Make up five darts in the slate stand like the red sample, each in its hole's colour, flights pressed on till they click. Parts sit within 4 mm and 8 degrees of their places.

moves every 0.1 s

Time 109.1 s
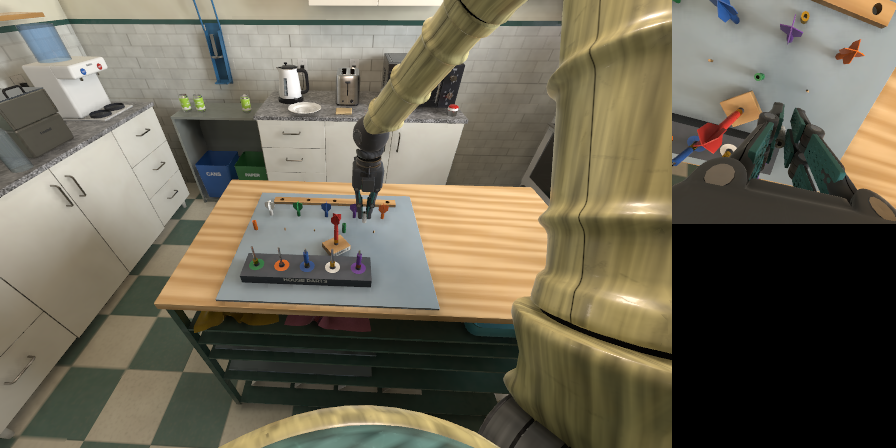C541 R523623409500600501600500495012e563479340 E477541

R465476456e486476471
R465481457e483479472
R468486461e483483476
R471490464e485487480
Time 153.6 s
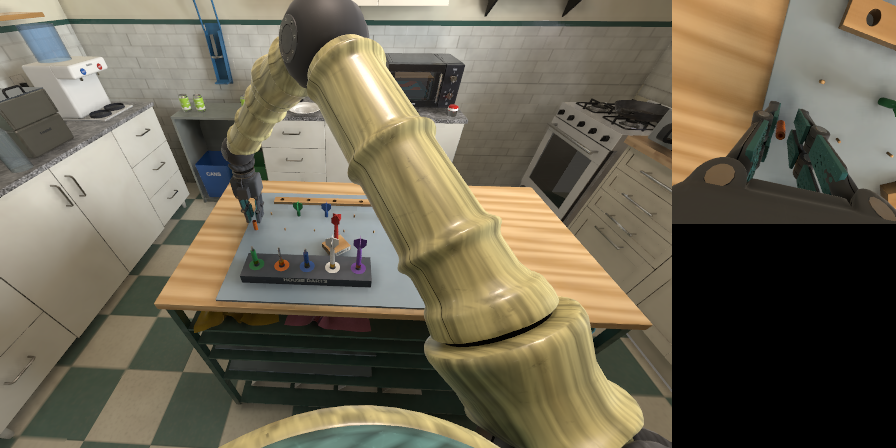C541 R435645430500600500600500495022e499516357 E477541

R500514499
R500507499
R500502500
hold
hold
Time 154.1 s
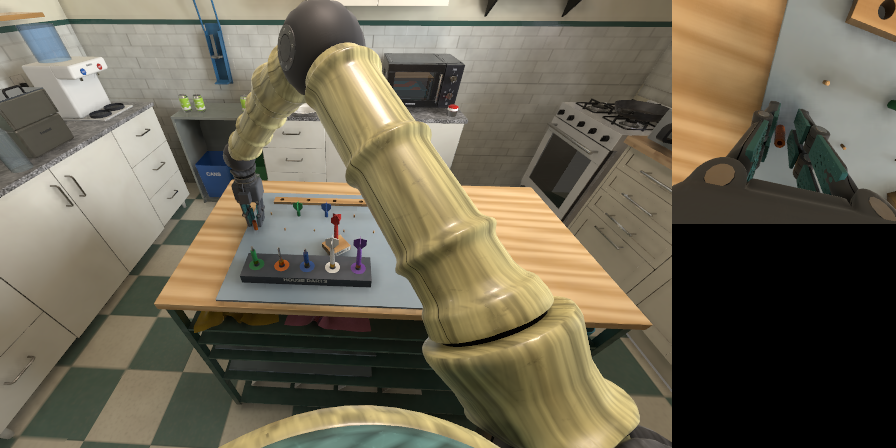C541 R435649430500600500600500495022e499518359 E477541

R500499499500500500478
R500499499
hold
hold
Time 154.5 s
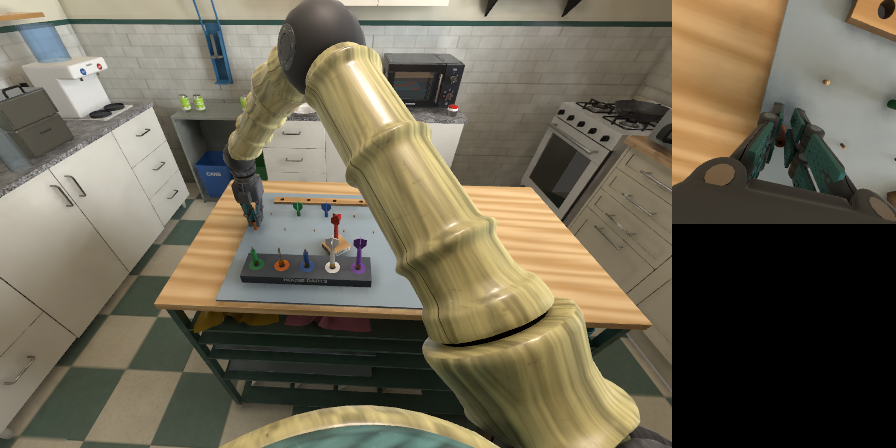C541 R435648430500600500600500495012e499518358 E477541

hold
hold
R500491500
R500481499
R504473493
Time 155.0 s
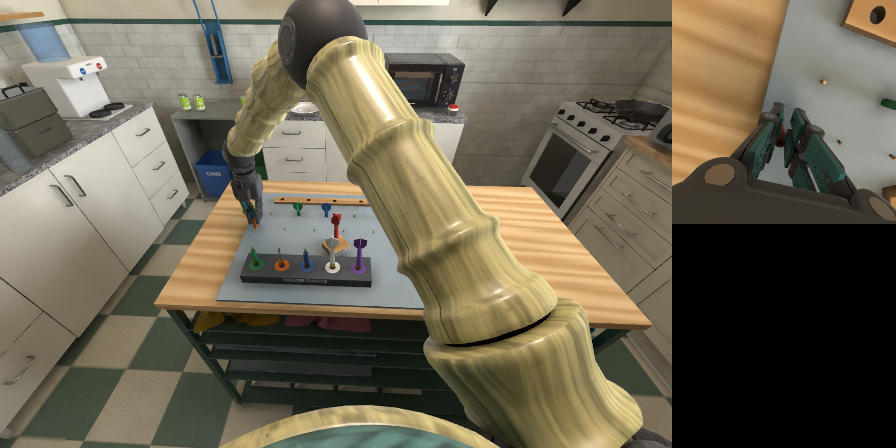C541 R435644430500600500600500495012e499515357 E477541

R510470484
R517469473e519463482
R524470463
R528472458
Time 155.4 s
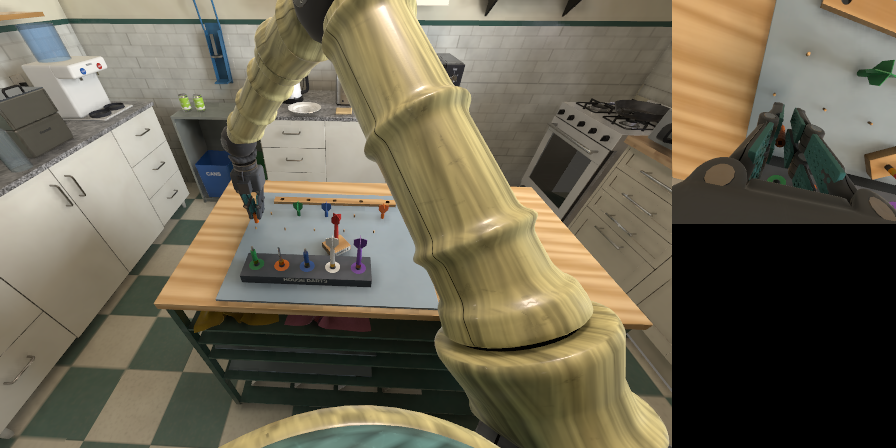C541 R442631419500600501600500495012e507499349 E477541

R529475455
R529479454
R529481456
R527484461e523472476
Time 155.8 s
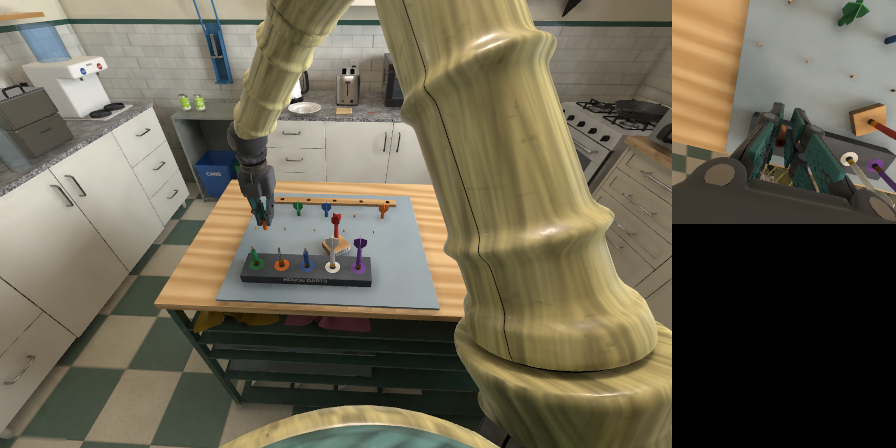C541 R455621399500600501600500495012e516481335 E477541

R524487466
R519491472
R514493478
R509495486
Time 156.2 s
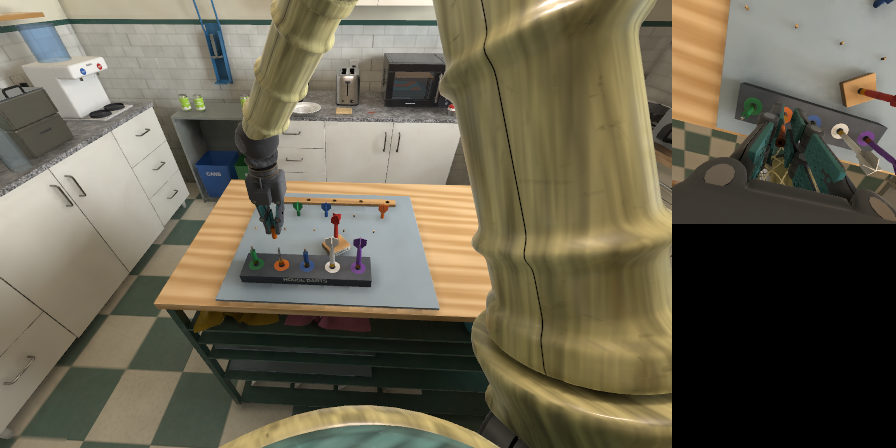C541 R463617386500600500600500495012e523473327 E477541

R505498492
R502499497
hold
R500500499
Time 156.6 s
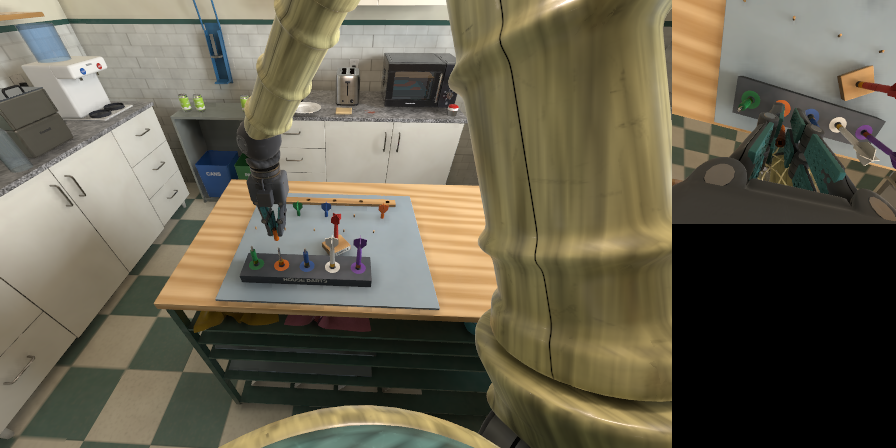C541 R465616384500600500600500495012e524472325 E477541

hold
R500500500
hold
hold
hold
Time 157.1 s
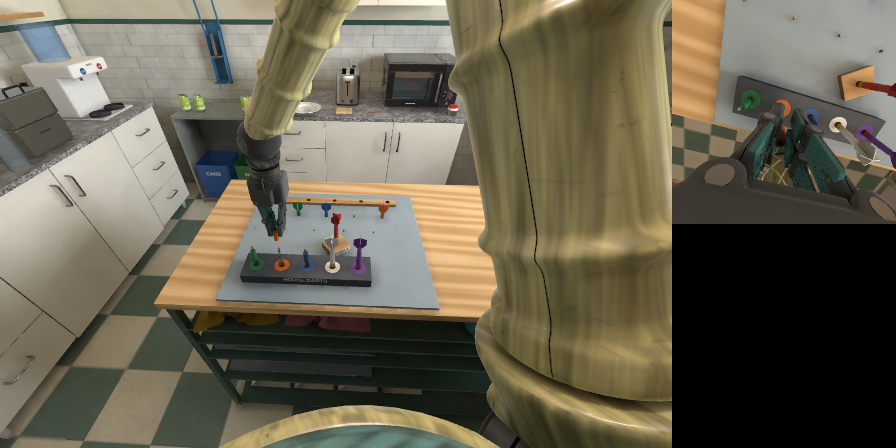C541 R465616384500600500600500495012e524472325 E477541

R500507499
R500515498
R500515499
R500511499
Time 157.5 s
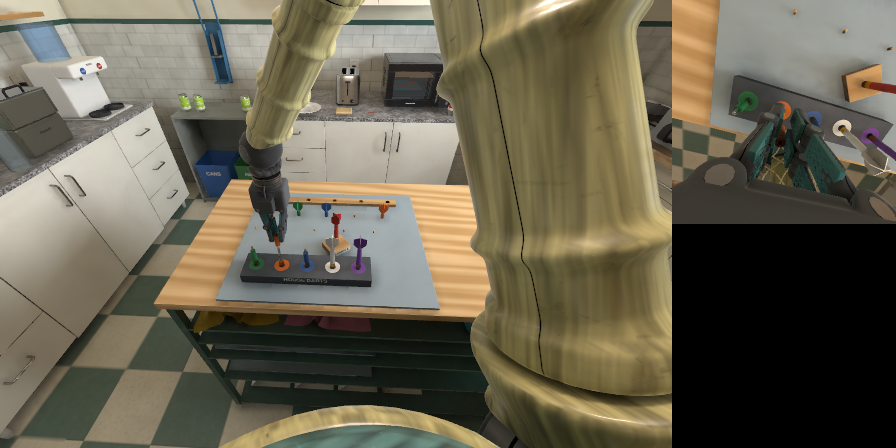C541 R465621384500600500600500495012e522474327 E477541

R500509499
R500508499
hold
hold
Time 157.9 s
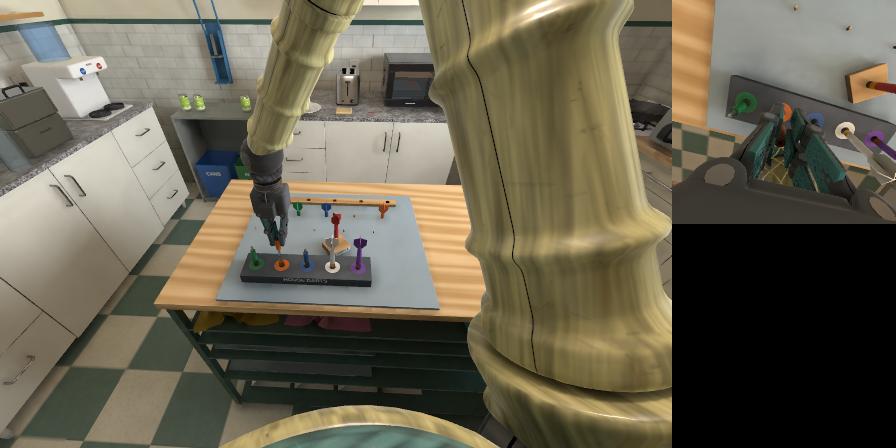C541 R465624383500600500600500495012e520475328 E477541

R500500500
hold
hold
R499506500
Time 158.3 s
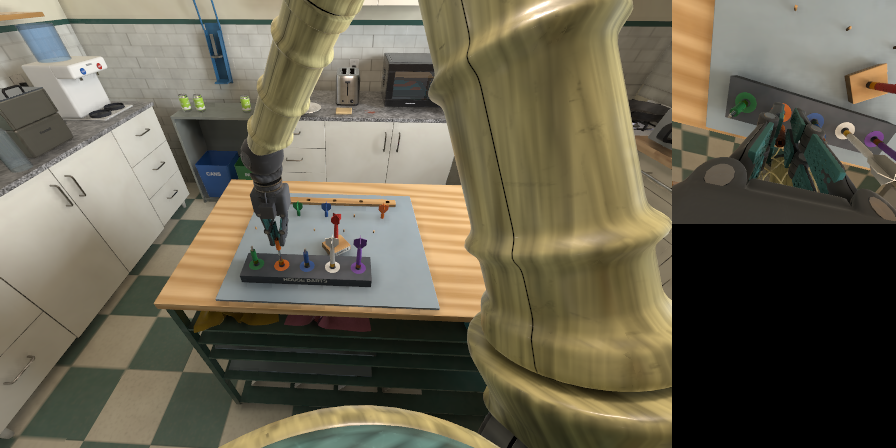C541 R465625384500600500600500495012e520475329 E477541

R500512500
R500518500
R500520499
R500517499
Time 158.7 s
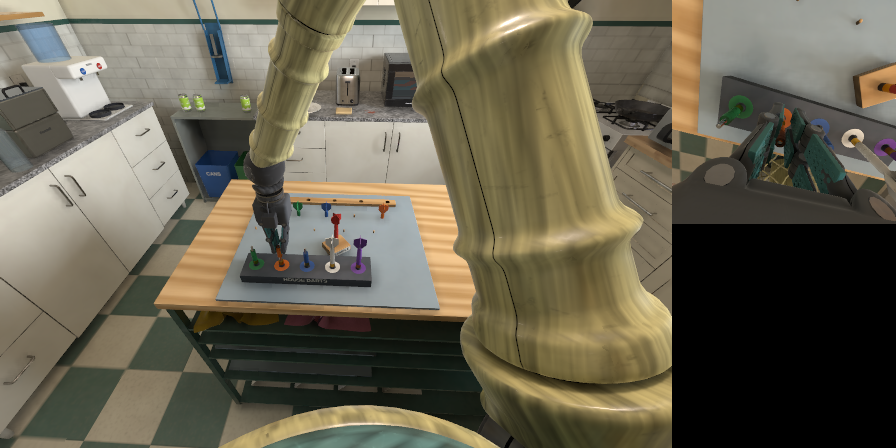C541 R465633383500600500600500495012e517479332 E477541

R500513499
R500508500
R500504500500500500513e502503505
R500502500e503501504
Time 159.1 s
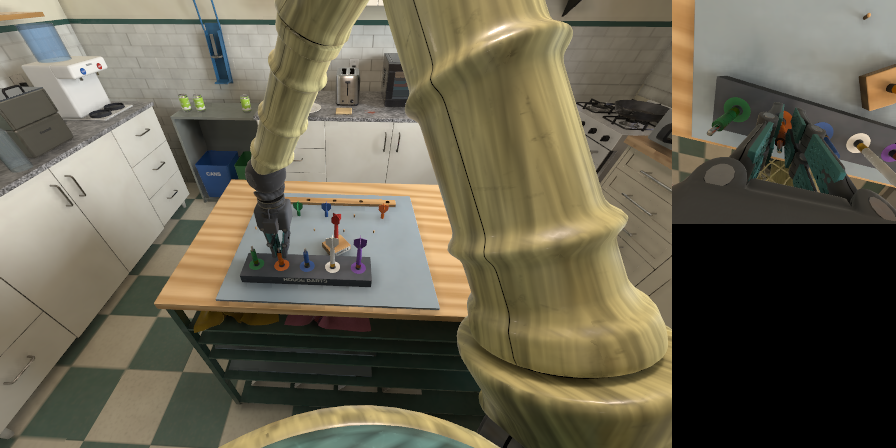C541 R465636383500600500600500495020e515481334 E477541

hold
hold
hold
hold
hold
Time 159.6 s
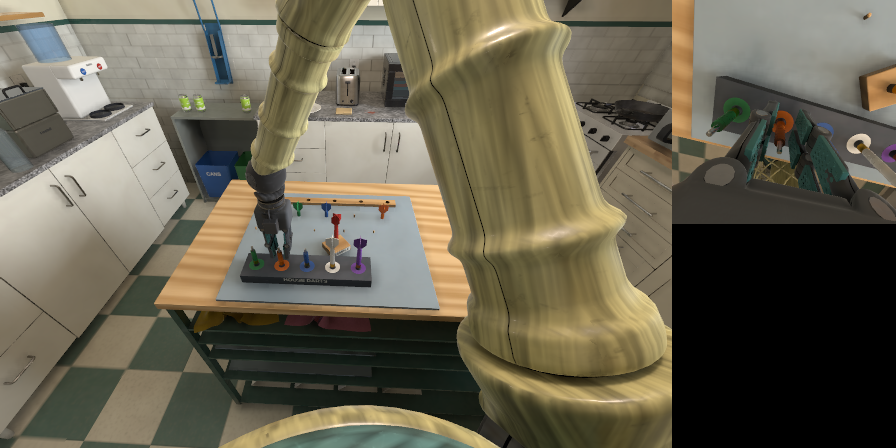C541 R465636384500600500600500495025e515481335 E477541

R500492500
R500483501
R502477505
R506475511500502500515
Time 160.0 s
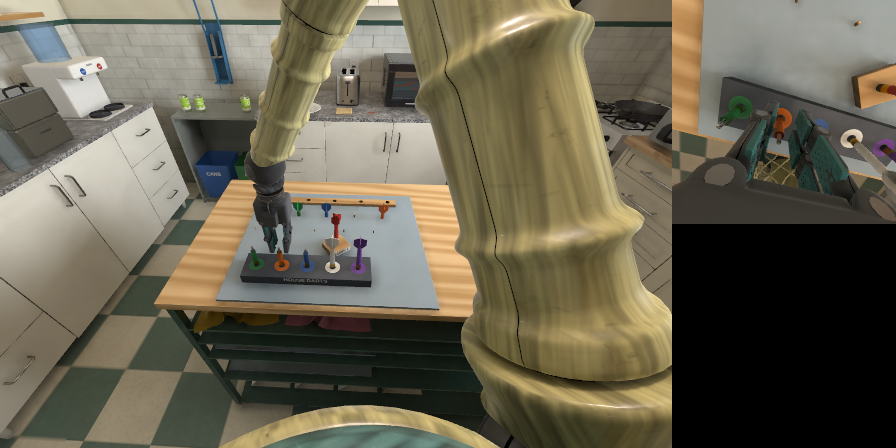C541 R465630385500600500600500495025e519478332 E477541

R513478525500505500500
R519484538500509500500
R523491548500513500500
R525498552500516500500
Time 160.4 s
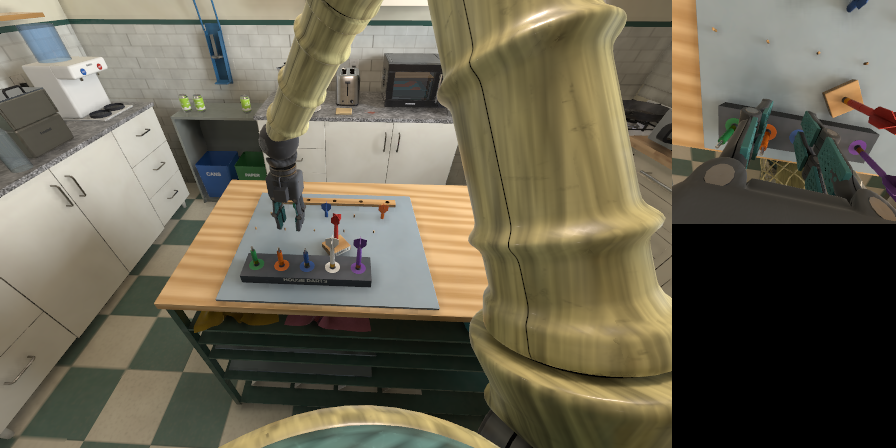C541 R473622400500600500598500482040e525478335 E477541

R525503552500518500500e508516522
R525507551501519500500e505519523
R525510551501520499500e501521523
R524511548501521499500
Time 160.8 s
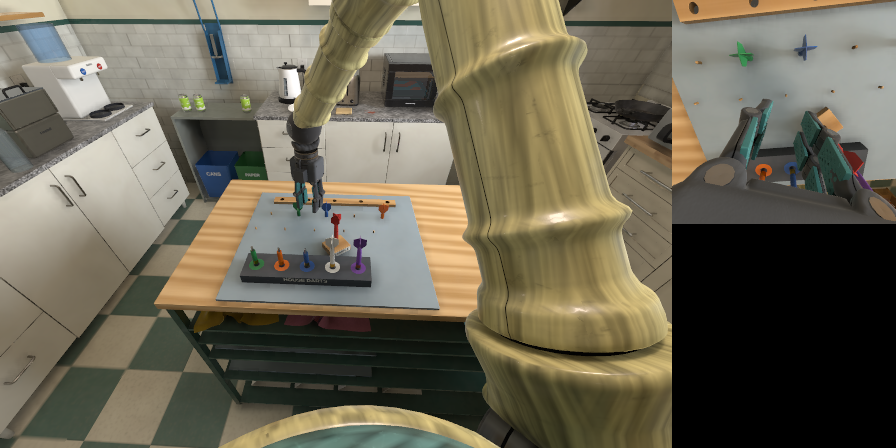C541 R485625423500600499589500454040e528487345 E477541

R521513543501520500500
R517513536501518500500
R513513528501515500500
R510512520501512499500
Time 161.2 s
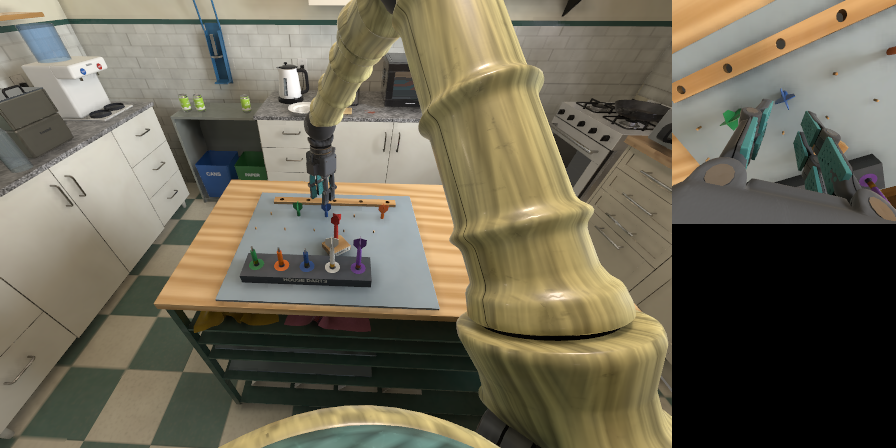C541 R493630439499600499573500432040e527496354 E477541

R506509512501507499500
R503506506501504500500
R501503501
hold
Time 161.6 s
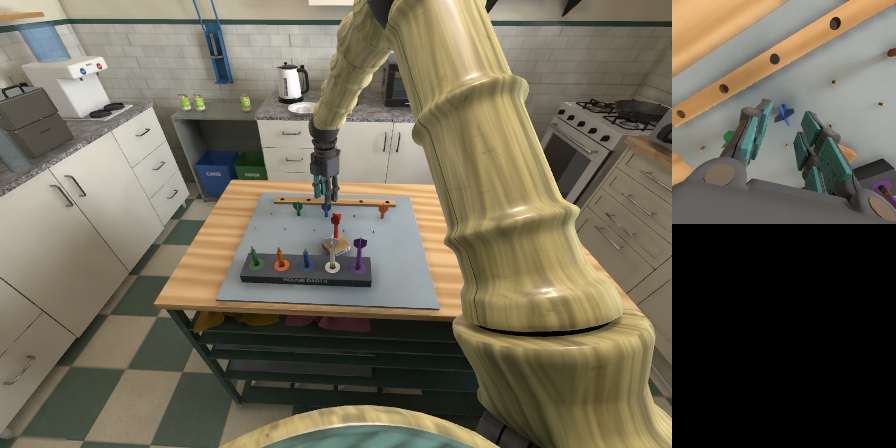C541 R495633443500600500567500426040e526499356 E477541

hold
hold
hold
hold
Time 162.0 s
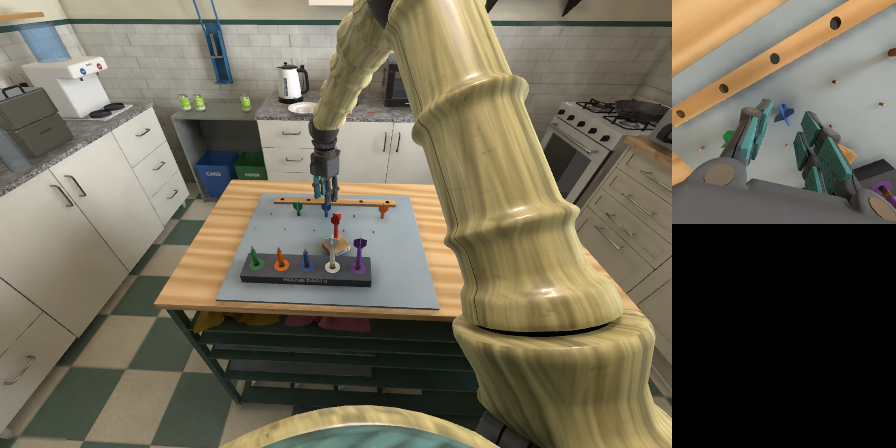C541 R495634443500600500568500426040e526499356 E477541

R499506500500501500494
R499512499
R500517499
R500519500
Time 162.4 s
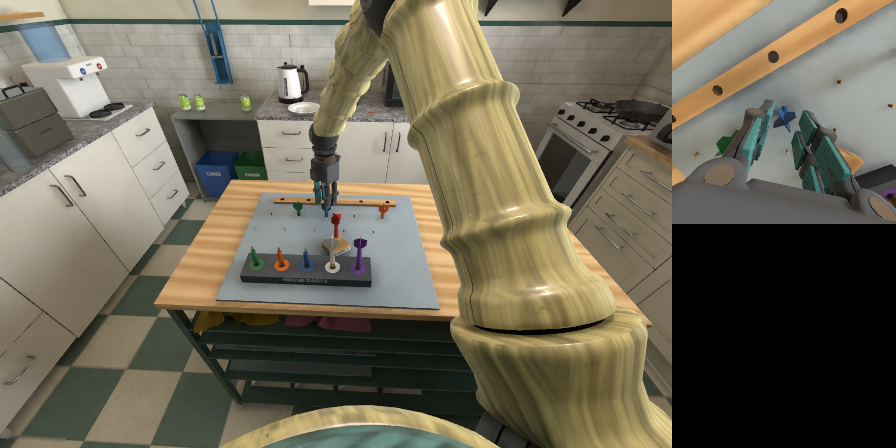C541 R495639443500600500567500426034e525501358 E477541

R500517499
R500513499
R499508500
R499504500
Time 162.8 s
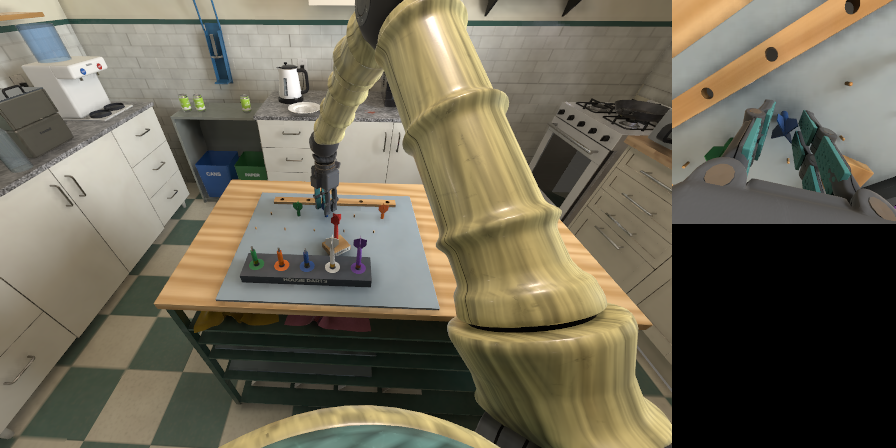C541 R495645443500600500567500426034e524505360 E477541

hold
hold
R500499499500501500466
hold
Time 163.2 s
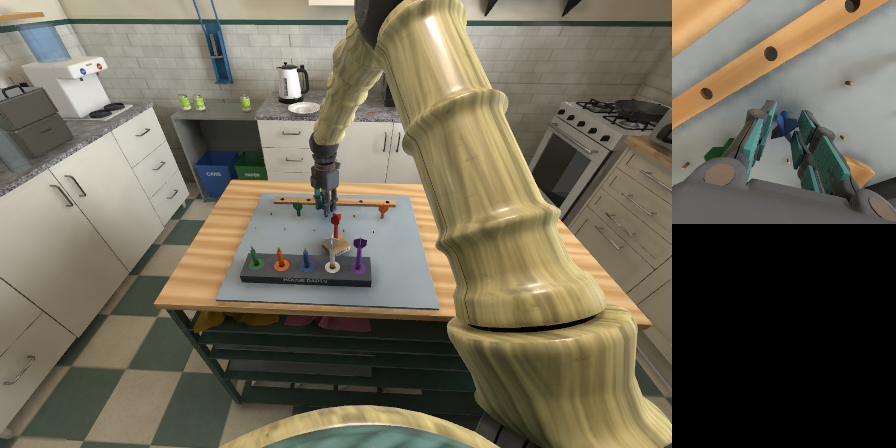C541 R495645443500600500566500425024e524505360 E477541

R500500500
hold
hold
hold
R500491500
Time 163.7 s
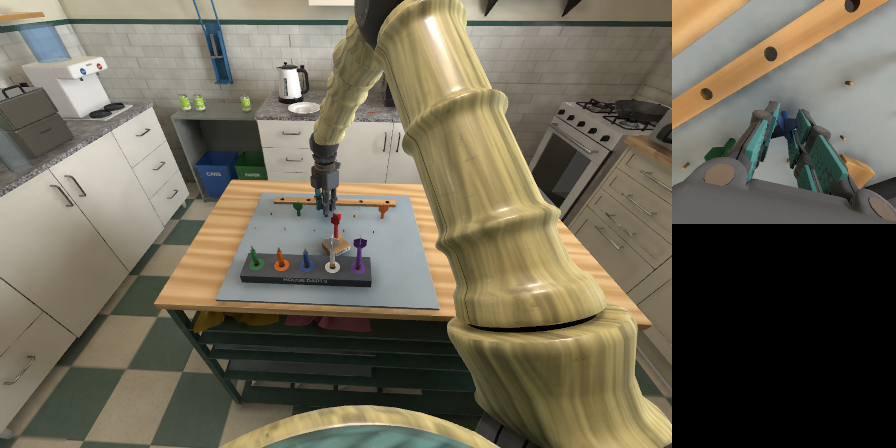C541 R495645443500600500566500425023e524505360 E477541

R500481499
R498474492
R496472482
R494472469e502471476
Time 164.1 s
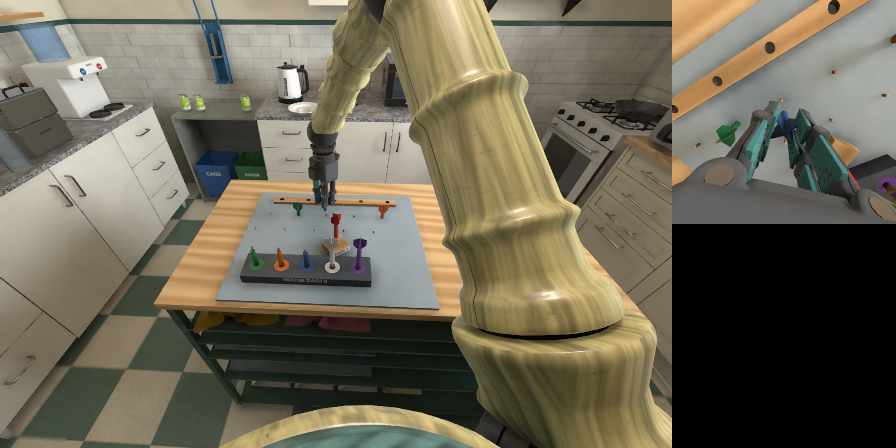C541 R493633437500600501566501425023e524497354 E477541

R492473458
R491475452
R491478448499499500500
R490480447
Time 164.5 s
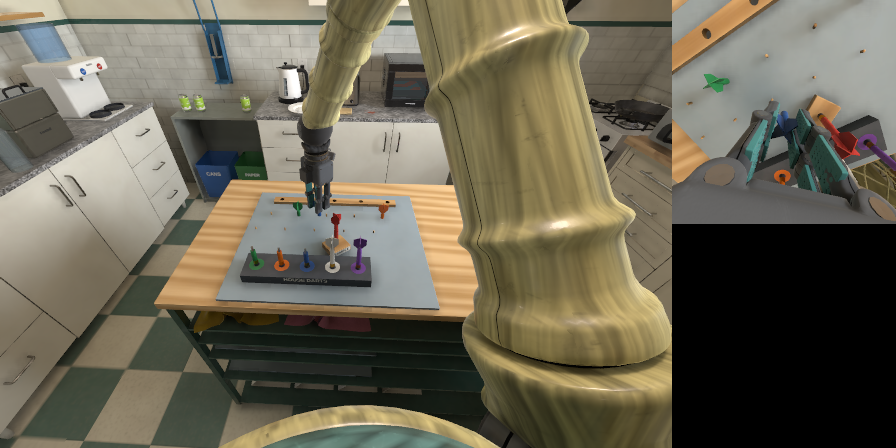C541 R490623416500600501567501426023e523482339 E477541

R491482447
R491484447e497475464
R491486449e498477465
R491488455e498482469
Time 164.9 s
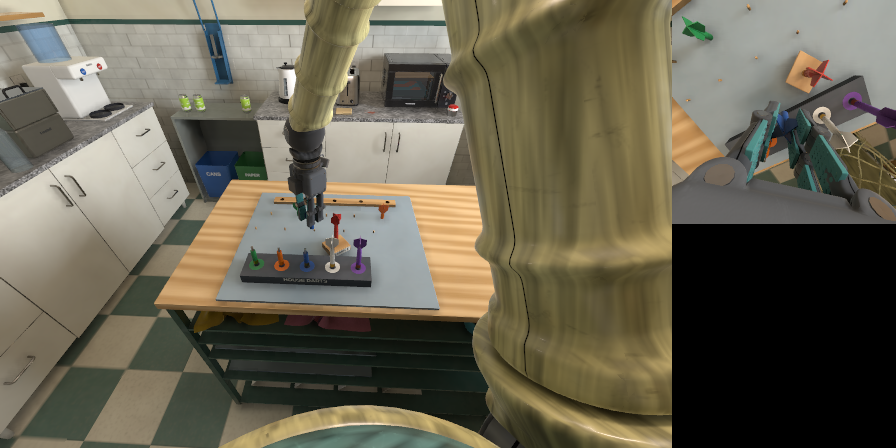C541 R486616393500600501567501426023e521470322 E477541

R493490461e499485473
R495492469e499489479
R495494476e500492484
R496497484e500495490
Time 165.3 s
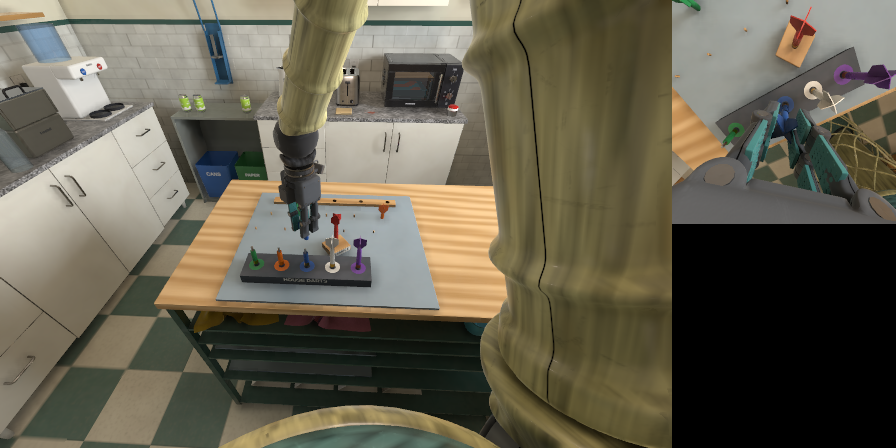C541 R483613381500600501567501426023e521465312 E477541

R498498491e500497495
R499499495e500499498
hold
hold
hold
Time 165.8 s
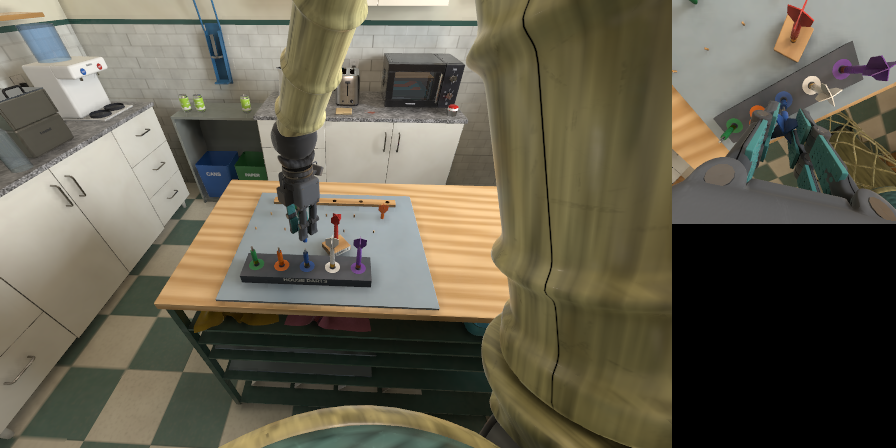C541 R483613379500600500567500426023e521464310 E477541

hold
R500500500
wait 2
R499508499500499499500
R498515499
R498515499500500500500
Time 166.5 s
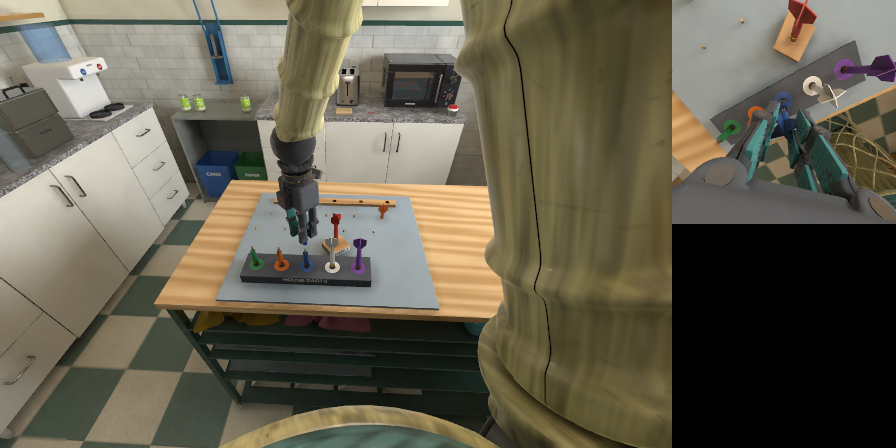C541 R483616379500600500568500426023e519466312 E477541

R499511499
R501509499
R501508500
hold
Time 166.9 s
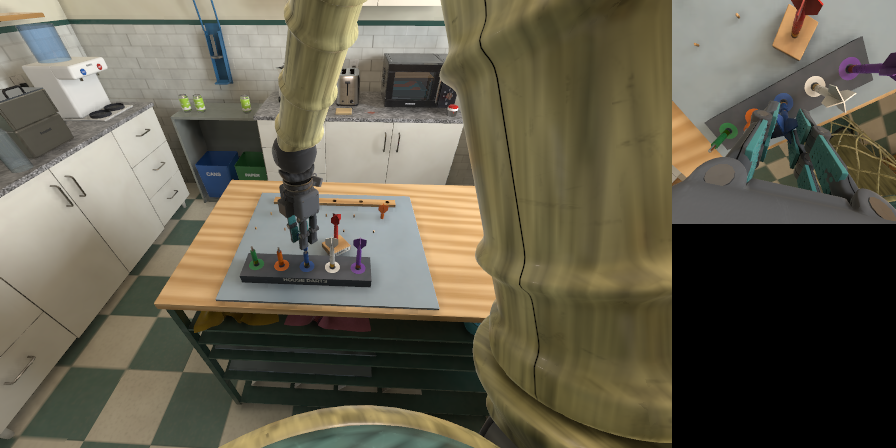C541 R483621378500600500567500426023e517467315 E477541

R499502500
hold
hold
R500504500
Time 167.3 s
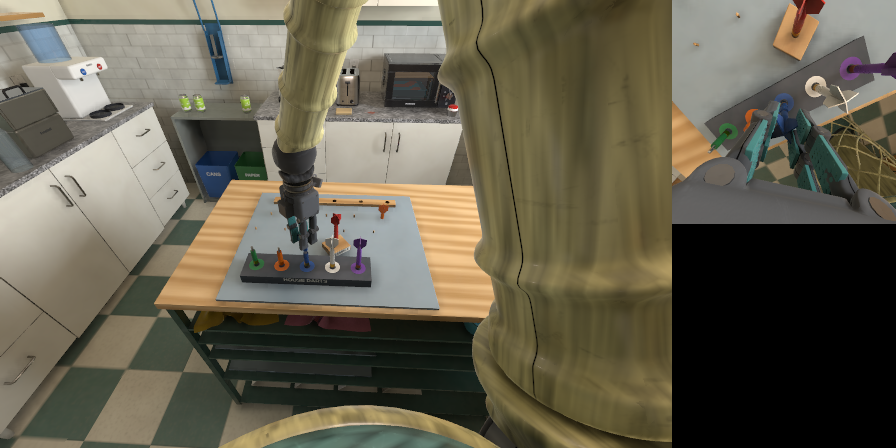C541 R483621378500600500567500426023e517468315 E477541

R500508500
R500509500
R500508500
R500509499
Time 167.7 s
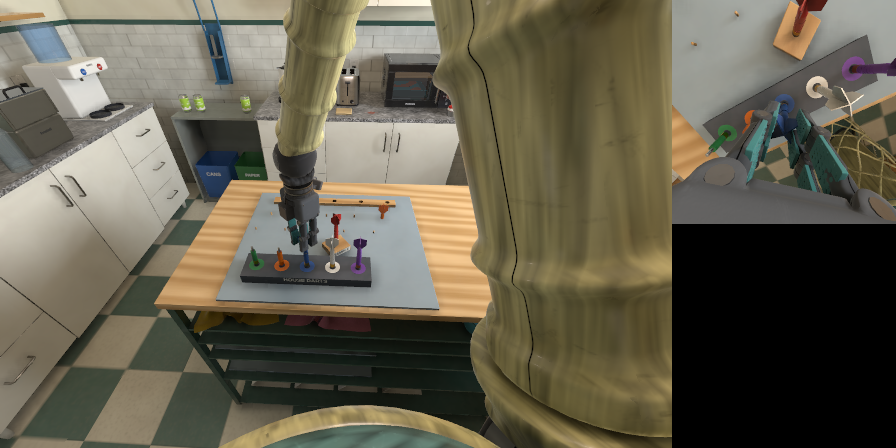C541 R483623379500600500567500426023e516469317 E477541

R500508500
hold
hold
R500502500
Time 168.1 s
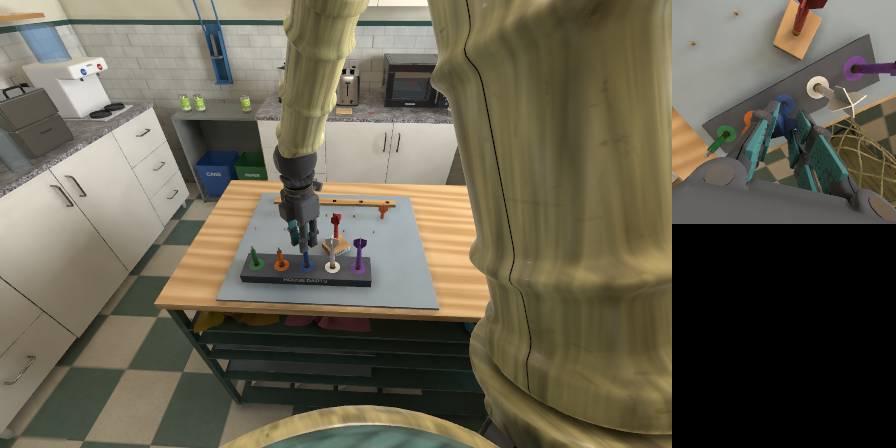C541 R482624379500600500567500426023e516469317 E477541

R500498500
R500496499
R500495499
hold
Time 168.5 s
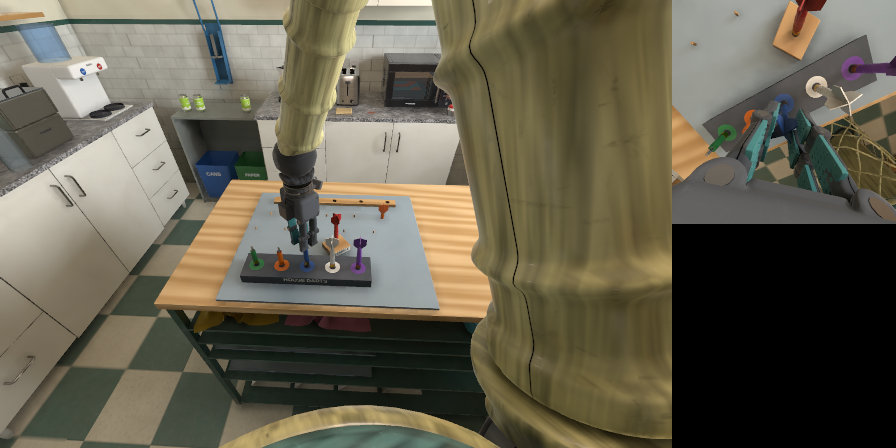C541 R483622378500600500567500426023e516468316 E477541

hold
hold
R500502500
R500505500500500500514
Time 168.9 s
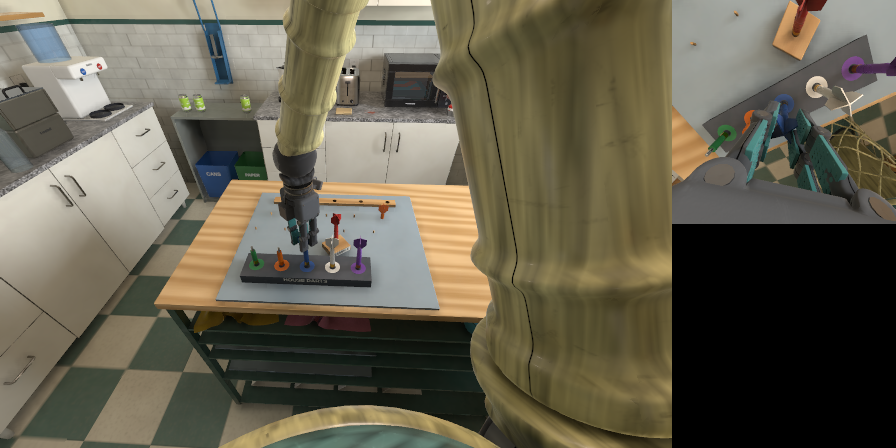C541 R483623378500600500567500426023e516468316 E477541

hold
hold
hold
hold
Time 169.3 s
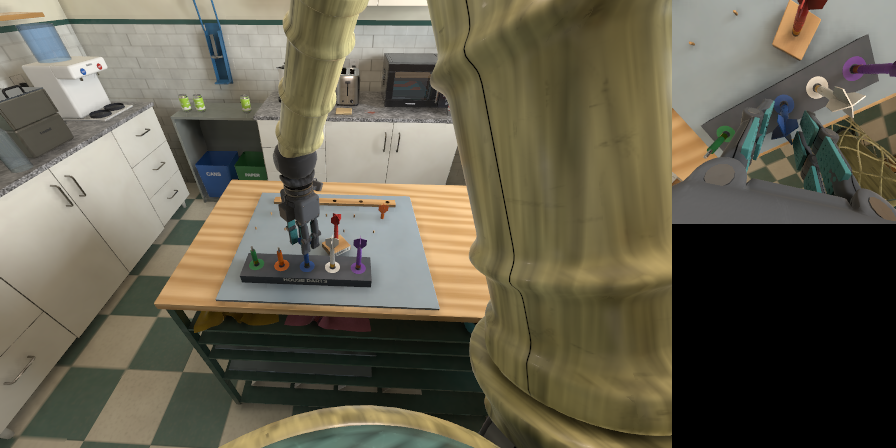C541 R483624379500600500567500426037e516469317 E477541

hold
hold
R500492499e505497496
R500484500e509493492
R505479505
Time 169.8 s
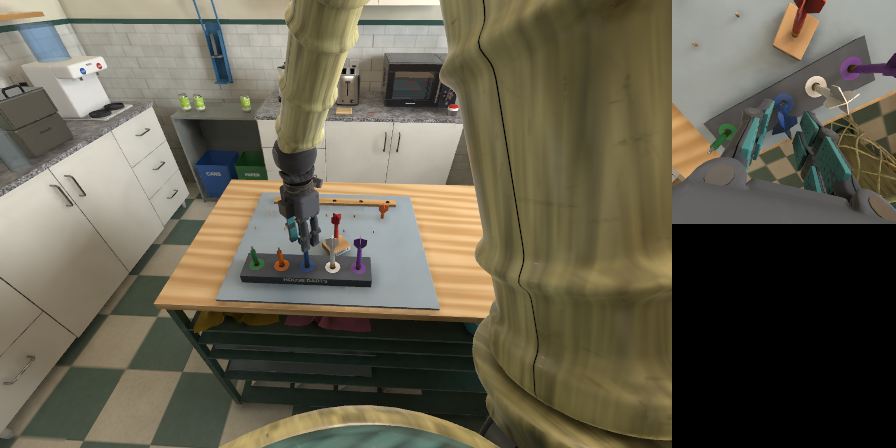C541 R483620378500600500567500426037e518467314 E477541

R512478513500500500503
R524483525
R535491535
R541499541
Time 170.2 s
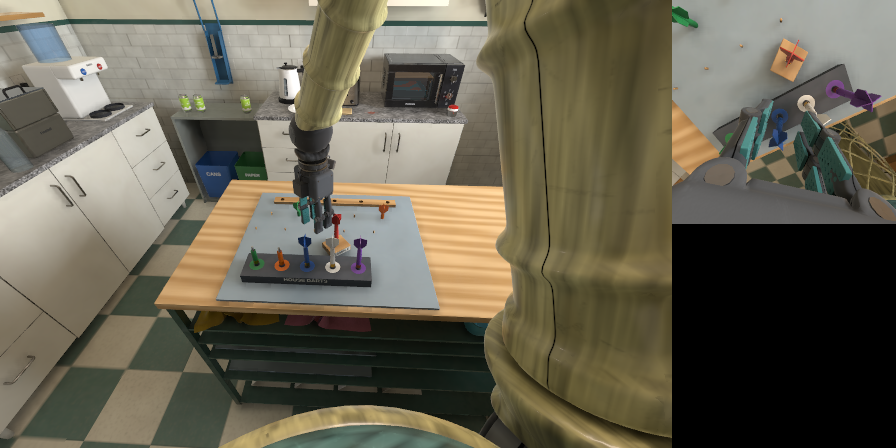C541 R493613389500600500567500426040e527466317 E477541

R543505544e528511529
R543510544e527515532
R543513544e525517531
R544515544e524519531
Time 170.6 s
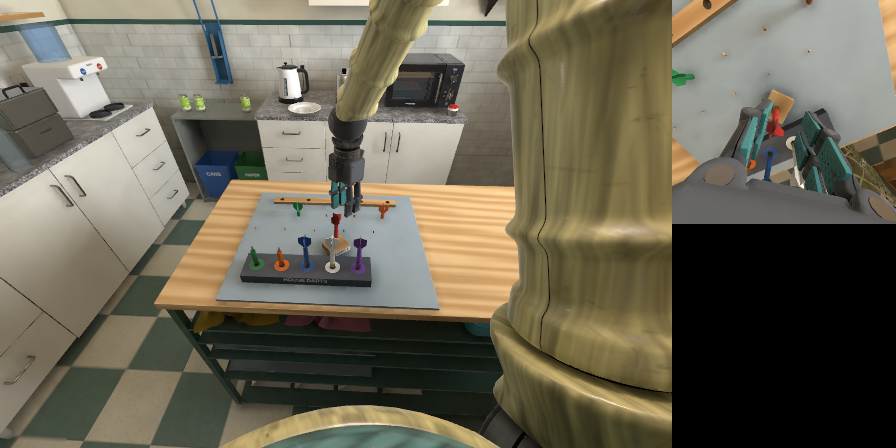C541 R512616408500600499567500426040e540472330 E477541

R543516543e523521531
R542518543e523523531
R541519542e523525530
R537519538
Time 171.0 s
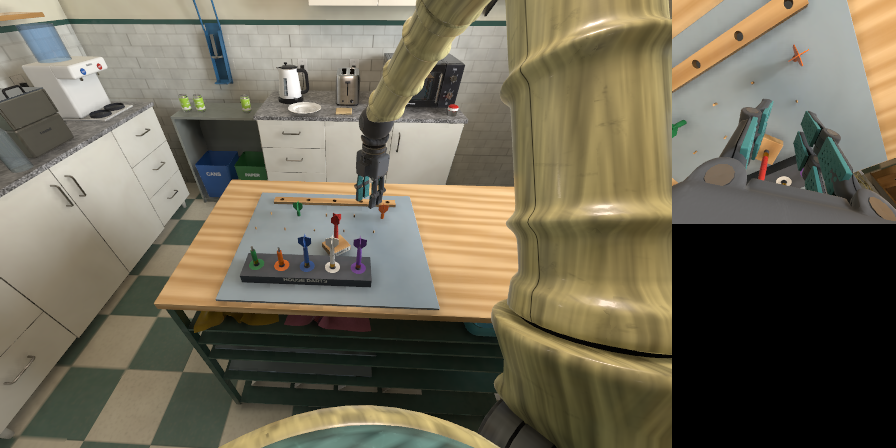C541 R531624427500600499567499426040e551482344 E477541

R531518532
R525516525
R518514519
R511511512
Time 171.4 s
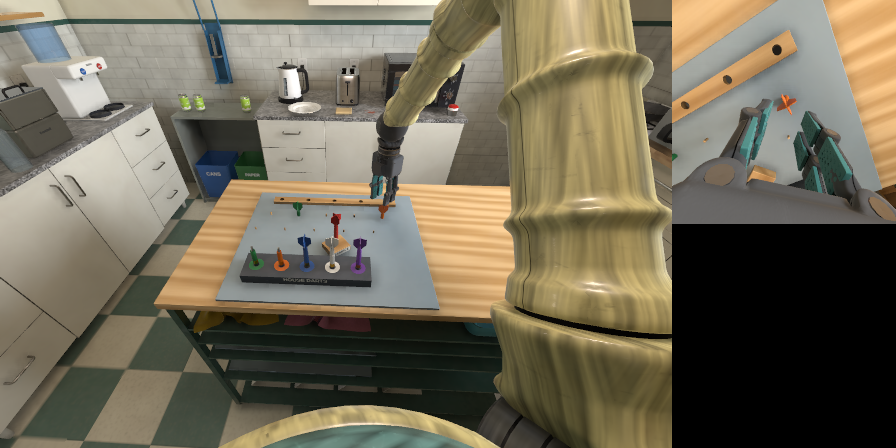C541 R543631439500600499567499426040e557491353 E477541

R505507506
R502504501
hold
hold
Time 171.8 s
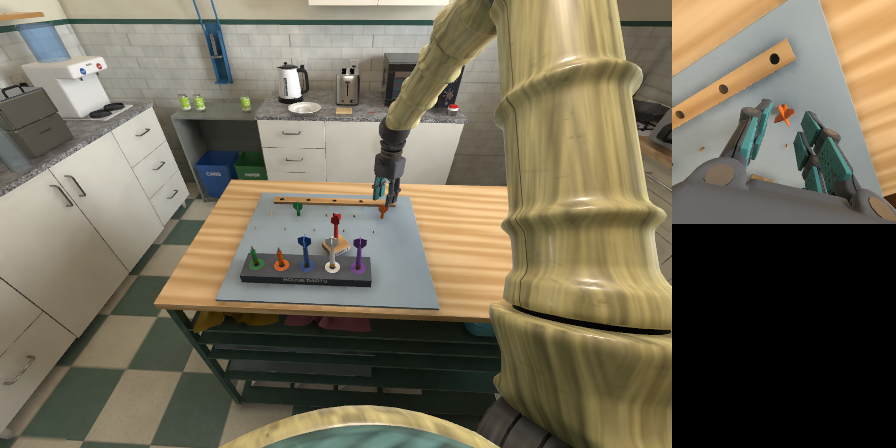C541 R545634441500600500567500426040e558493355 E477541

R499499500
hold
hold
hold
R500505499500500500494
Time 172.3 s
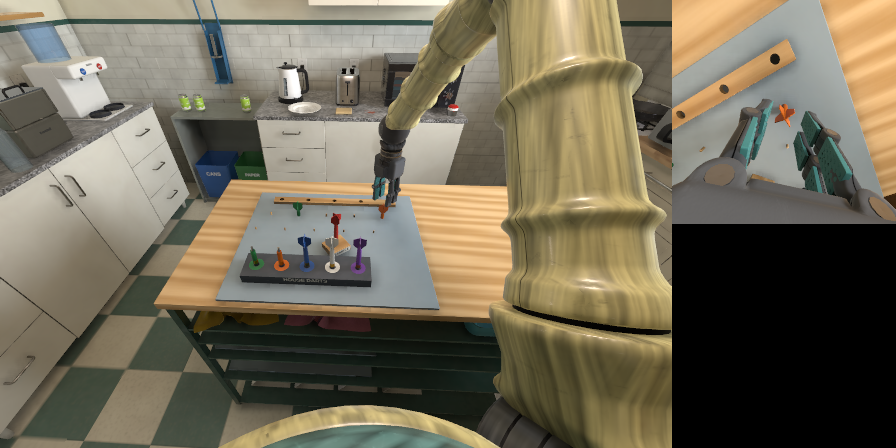C541 R545634441500600500567500426040e558493355 E477541

R500512499500501500500
R500517499
R500519499
R500517499
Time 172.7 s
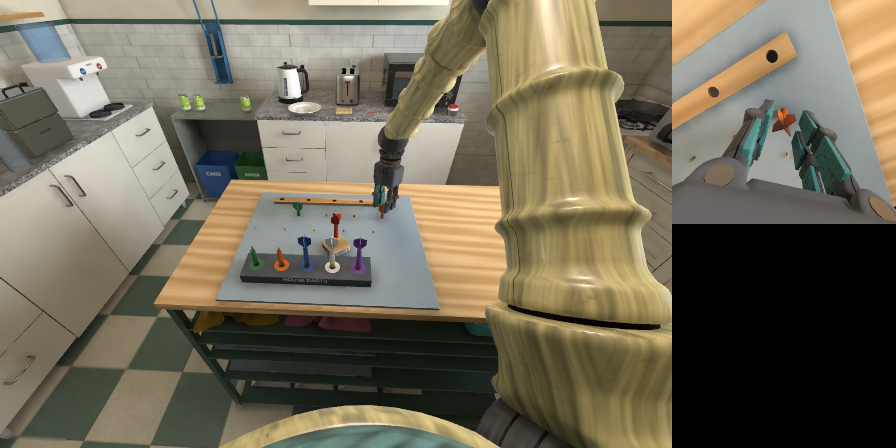C541 R545641440500600500567500425034e557497358 E477541

R499513500
R499508500
R500504499
hold
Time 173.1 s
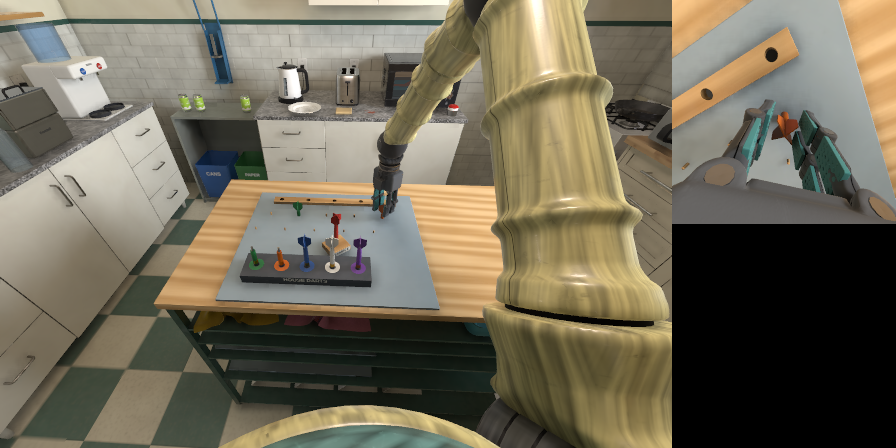C541 R545645440500600500567500425034e556499359 E477541

hold
R499499500500500500466
R499500500
hold
